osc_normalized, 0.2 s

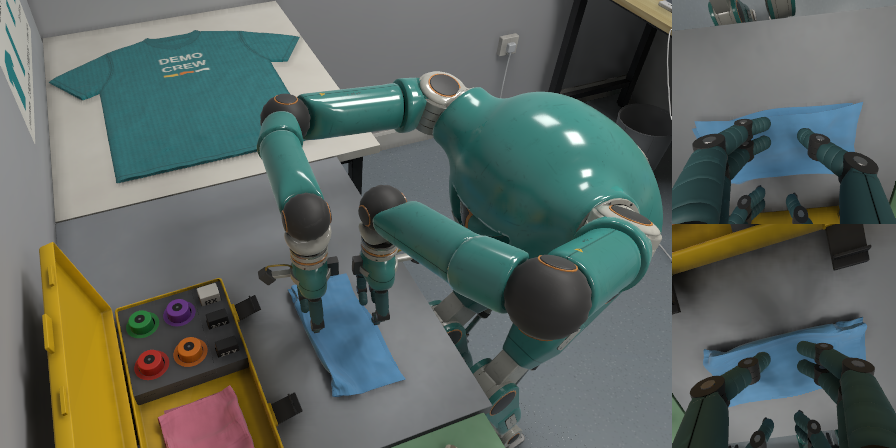R 515 5 846, -1 1 -100, -30 -96 -1, 28, tips 0 -24 146, 12 22 147, -12 22 147. L 415 42 845, 3 0 -100, 28 96 1, 28, tips 0 23 145, 12 -22 146, -12 -22 146. Base. Camera 789 584 1689, -35 -63 -70, -88 48 0

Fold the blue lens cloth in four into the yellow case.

[-0.012, 0.035, -0.010, -0.006, 0.002, 0.146, 0.54, 0.000, 0.000, 0.000, 0.000, 0.000, 0.000, 0.000, 0.000, 0.000, -0.008, -0.034, -0.012, -0.009, 0.011, 0.143, 0.55, 0.000, 0.000, 0.000, 0.000, 0.000, 0.000, 0.000, 0.000, 0.000, 0.000, 0.000, 0.000]
